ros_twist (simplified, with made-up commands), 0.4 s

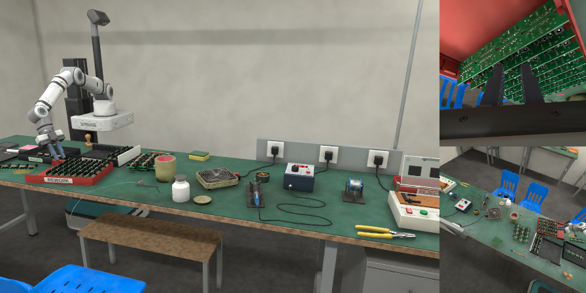R 357 -717 83, 52 -10 -85, 34 94 9, 20. Base. Camera 1507 -1795 569, -30 91 -30, 95 32 0

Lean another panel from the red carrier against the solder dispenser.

twist: {linear: {x: -0.005, y: 0.024, z: 0.003}, angular: {x: 0.21, y: 0.27, z: -0.58}}
gripper: {position: 0.020}
cmd_vel: {linear: {x: 0.000, y: 0.000}, angular: {z: 0.000}}
